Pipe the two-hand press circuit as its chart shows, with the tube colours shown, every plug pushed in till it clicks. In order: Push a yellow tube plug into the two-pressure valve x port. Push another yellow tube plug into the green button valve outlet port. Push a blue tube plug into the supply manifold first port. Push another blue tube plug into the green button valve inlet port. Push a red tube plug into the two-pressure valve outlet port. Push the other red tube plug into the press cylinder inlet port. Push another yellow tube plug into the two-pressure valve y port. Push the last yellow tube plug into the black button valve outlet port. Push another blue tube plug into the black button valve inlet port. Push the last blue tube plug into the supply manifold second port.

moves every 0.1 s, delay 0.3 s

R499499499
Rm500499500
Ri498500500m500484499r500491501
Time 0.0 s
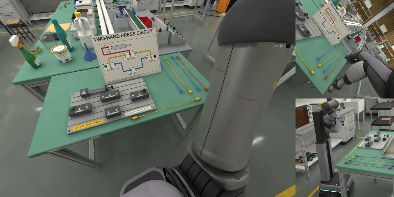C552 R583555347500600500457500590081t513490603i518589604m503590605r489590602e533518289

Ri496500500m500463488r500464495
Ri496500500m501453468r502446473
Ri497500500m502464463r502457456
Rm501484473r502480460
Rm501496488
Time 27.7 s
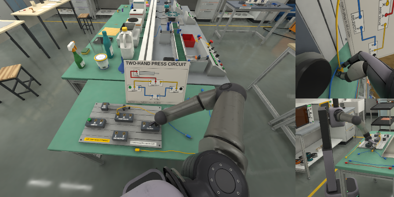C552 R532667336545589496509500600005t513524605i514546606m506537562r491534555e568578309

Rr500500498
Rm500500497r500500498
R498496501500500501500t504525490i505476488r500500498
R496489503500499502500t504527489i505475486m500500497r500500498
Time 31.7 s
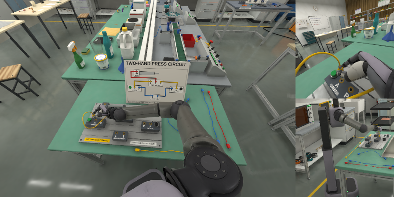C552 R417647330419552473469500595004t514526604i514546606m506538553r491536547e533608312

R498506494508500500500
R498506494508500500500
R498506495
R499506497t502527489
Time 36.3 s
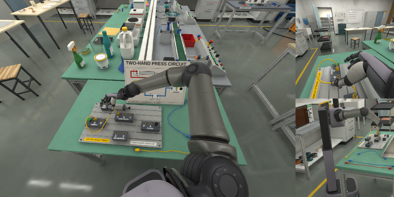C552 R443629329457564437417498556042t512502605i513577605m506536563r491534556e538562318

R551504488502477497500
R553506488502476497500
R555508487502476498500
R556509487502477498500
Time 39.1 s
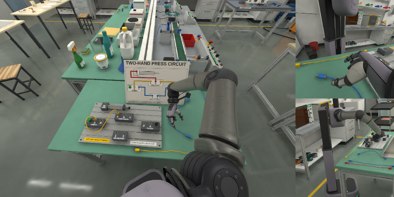C552 R542651316552569450431500428038t512504605i513573605m506536563r491534556e557567314

R523529480500487500500t500503500i500495500
R519526484500491500500t500503500i500495500
R515521488t500504500i500495500
R510514493501498500500t500504500i500495500
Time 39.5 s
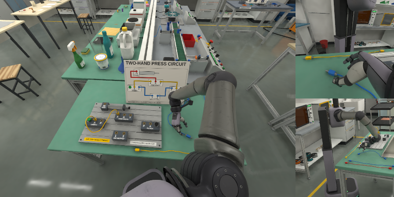C552 R551661309560569460444500417032t512507605i513567605m506536563r491534556e557570314

R505508496t500504500i500495500
R502504498t500504500i500495500
Rt500505500i500495500
Rt500505500i500495500
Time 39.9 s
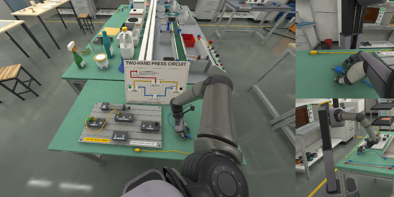C552 R555667306562569463448500415025t512512605i513561605m506536563r491534556e557574314

Rt500505500i500495500
Rt500505500i500495500
Rt499505500i500494500
Rt499505500i500494500
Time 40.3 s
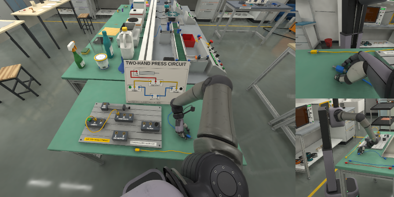C552 R556667306562569463448500414017t513517605i513556606m506536563r491534556e557574314

Rt499506500i500494500
Rt500506500i501493500
Rt500506500i501493500
Rt500502499i501495499
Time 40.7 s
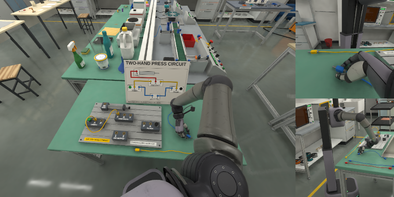C552 R556667306562569463448500415009t513522605i513550606m506536563r491534556e557574314

Rt500508498i502491497m500500499r500500499
R498496498t500515495i502485494m500500497r500500497
R495488496t501519494i502486494
R489480492502502502500t501517494i502490495m500500497
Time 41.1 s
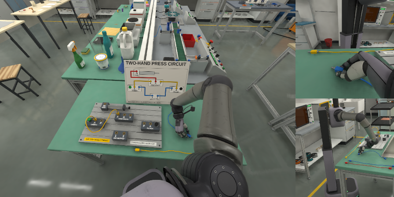C552 R556667306562570463448501415005t514523605i514545606m506536562r491534555e557574314

R480475487504504505500t501514496i501493497m500500497r500500498
R469472483507506508500t501511497i502491496r500500498
R459471479510507512500t501509498i502489496m500500497r500500498
R451472478513508514500t501510497i502487495r500500498e528476478
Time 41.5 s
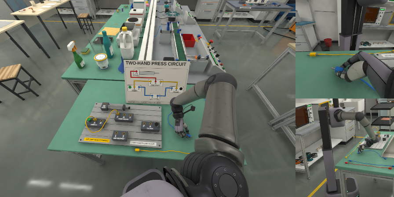C552 R552662303559572463447501415004t513526604i513547606m506537559r491534552e560569312

R445474479515508515500i501489496m500500497r500500498e525481479
R442477482516508515500t501512497i502487495r500501498
R439480485516509515500t502514496i503485494m500500498r500501498
R438483488516509515500t502516495i503483493m500501498
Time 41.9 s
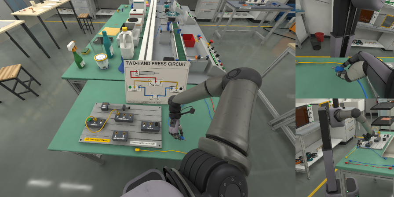C552 R536653297545584471439505421004t513525604i513547606m506537555r491534550e568560306

R437485491516509515500t502518494i503481492r500501499
R436488494517509514500t502520493i502479490r500501499
R436490497517508514500t503521492i501479489
R436493500517508514500t504522492
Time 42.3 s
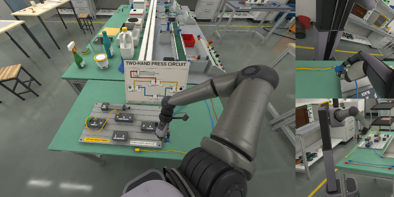C552 R515648293527595485430508429004t513525604i516546606m506537553r491535548e569555304

R437494503517509514500
R439496505517509515500
R442497506517509515500
R445499507517508515500
